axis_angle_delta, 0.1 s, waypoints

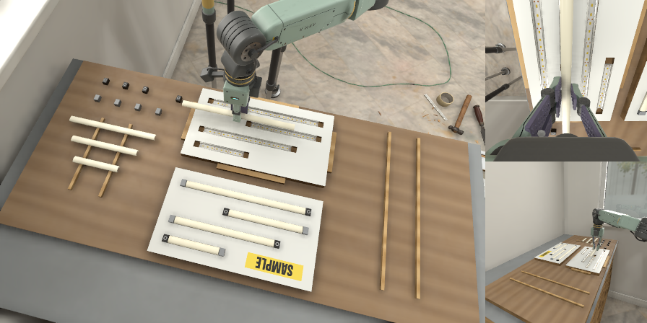R 590 133 89, 1 0 -100, 100 8 1, 16. Base. Camera 971 246 737, -36 -9 -93, -31 95 3

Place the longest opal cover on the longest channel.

position: -5.3 5.7 -1.2; rotation: 0.23 0.90 -0.36 0.4; gripper: 1.0
base: 0.0 0.0 0.0
